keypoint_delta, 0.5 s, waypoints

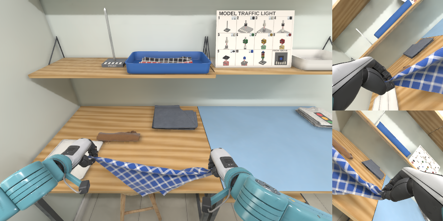R 151 432 296, 0 93 37, -1 -37 93, 0, tips 13 41 125, 20 50 125, 4 49 125. L -255 429 337, 0 92 40, 0 40 -92, 0, tips 16 -38 124, 21 -53 125, 4 -53 124. Base. Head 0 34. Camera 1433, 0 56 83, 100 0 0

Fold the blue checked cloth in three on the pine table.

R500530495500500500500500500t503517494i500490496m500496498 L500535495500498504500502496t501491497i499508497m500502499 B501500500 E501500
